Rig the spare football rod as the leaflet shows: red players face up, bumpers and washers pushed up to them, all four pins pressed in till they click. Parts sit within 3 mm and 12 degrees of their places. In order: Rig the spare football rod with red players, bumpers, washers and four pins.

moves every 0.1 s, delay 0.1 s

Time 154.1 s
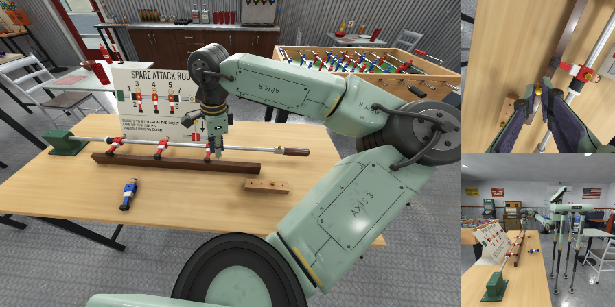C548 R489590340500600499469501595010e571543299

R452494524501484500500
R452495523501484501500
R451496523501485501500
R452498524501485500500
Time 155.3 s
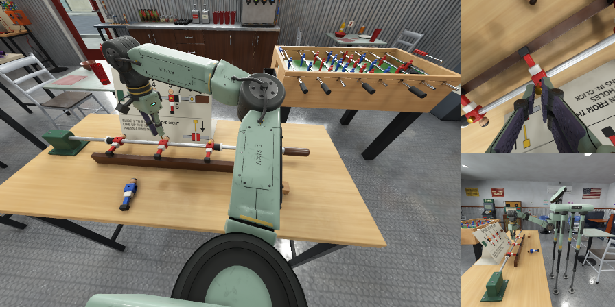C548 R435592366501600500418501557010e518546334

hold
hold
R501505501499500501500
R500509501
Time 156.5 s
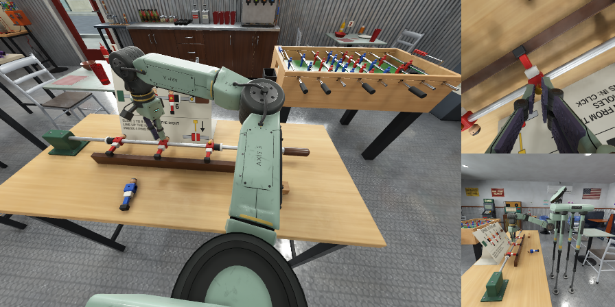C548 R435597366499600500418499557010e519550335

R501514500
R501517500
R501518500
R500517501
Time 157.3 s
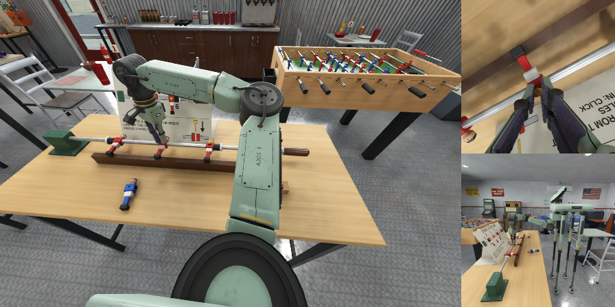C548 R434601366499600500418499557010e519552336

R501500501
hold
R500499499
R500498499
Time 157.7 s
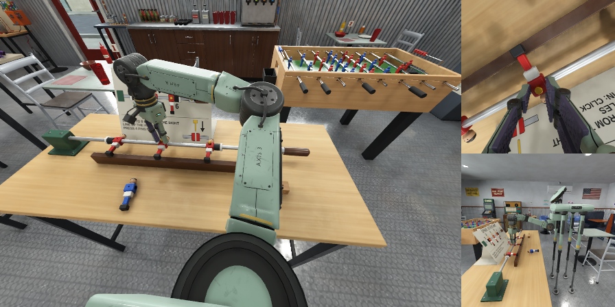C548 R435601366499600499418500557025e520552336

R501487500500501500500
R504476499500504500500
R517474493500510500500e515481490
R532480486500517499500
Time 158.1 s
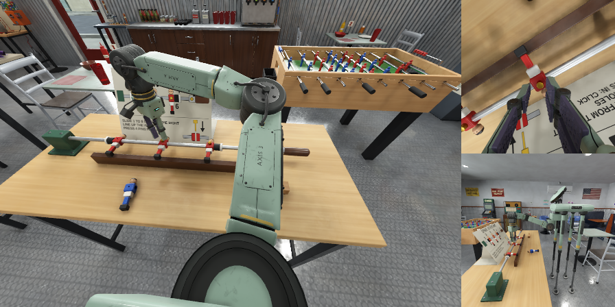C548 R436595366499600499420499560025e520549335

R545486482500521500500
R551491479500523500500
R554495478499523500500
R553497477499522499500e549502475
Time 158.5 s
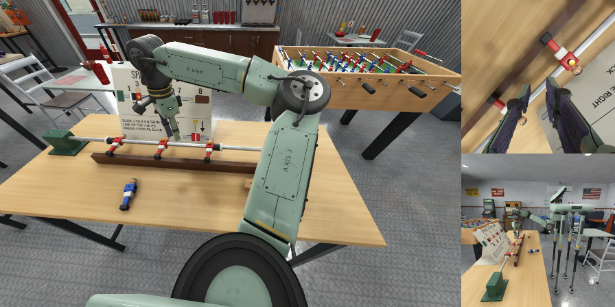C548 R455590358499600500442499581025e536542327

R555500477499522499500e550511474
R554501478499522500500e548510470
R556502478499522500500
R556503477499522499500
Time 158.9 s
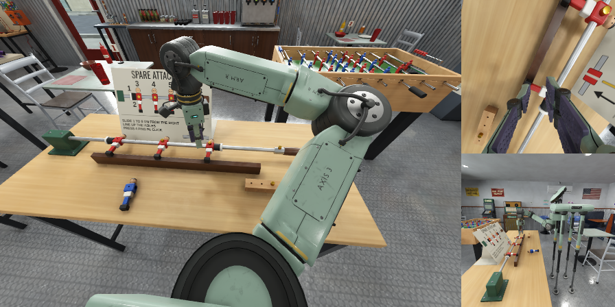C548 R477589348498600500470499595025e557544315

R554505477499521499500
R554506477499522499500
R555507477499522500500
R555508478499522500500
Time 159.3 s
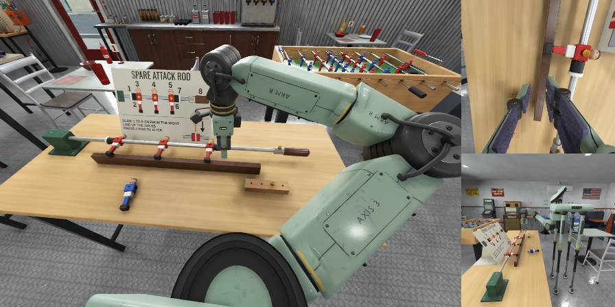C548 R499591339499600501500499600025e575546296

R555509478499522499500e526503439
R553511478499521499500e520501438
R552514478499522499500
R549517480499522500500
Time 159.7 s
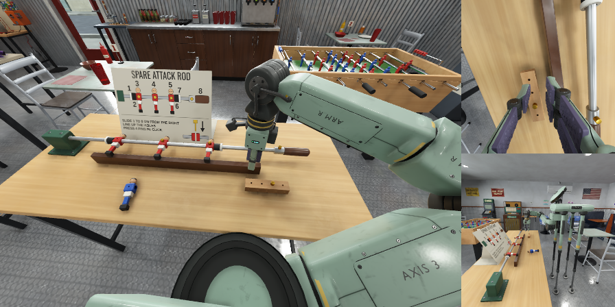C548 R522595330499600500531500595025e587548271

R540520484499520500500
R529521488500517499500
R514514494500510499500
R505505498
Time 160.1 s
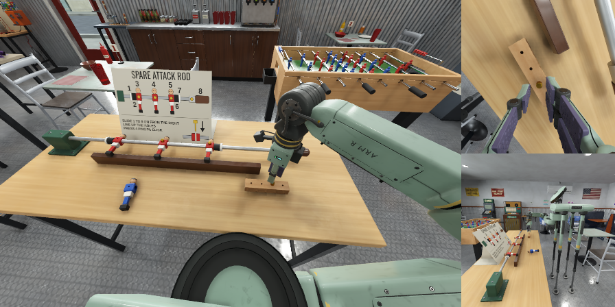C548 R537603323499600500556500583025e591554252

hold
hold
R500508500
R500515501500500499500
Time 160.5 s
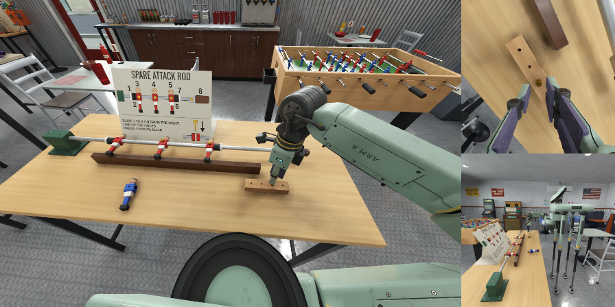C548 R538604323499600500557500582025e591554250

R500517501
R500515500
R500511499
R500507500
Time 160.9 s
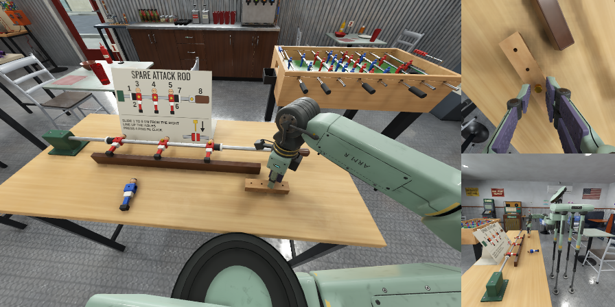C548 R538611323500600500557500582025e591556251

hold
hold
R500500500500500500475
hold
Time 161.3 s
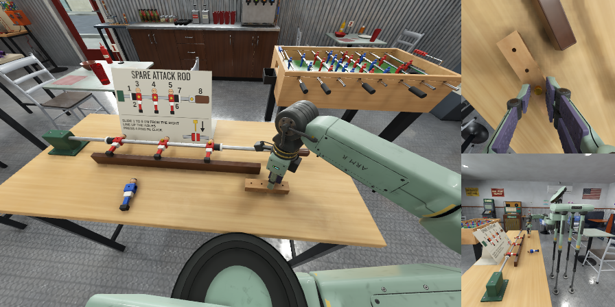C548 R538612323500600500557500582025e592557251

hold
hold
hold
hold
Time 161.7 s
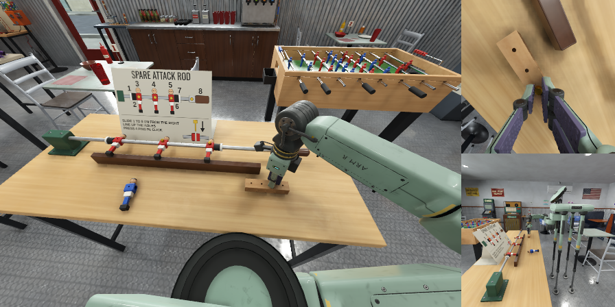C548 R538612323500600500557500582011e592557251

hold
hold
hold
hold
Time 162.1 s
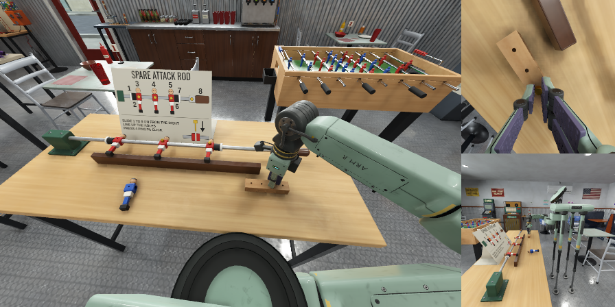C548 R538612323500600500557500582010e592557251

R500487500
R499475500500499500500
R494471501500496500500
R487474504499493500500
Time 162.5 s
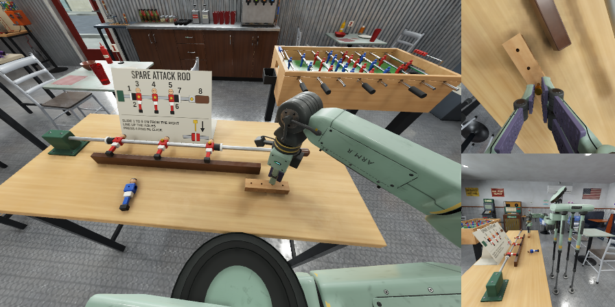C548 R538605323500600500556500583010e591555251

R472478509499489500500
R459482513500485500500
R450485516500484500500
R449488516500484500500
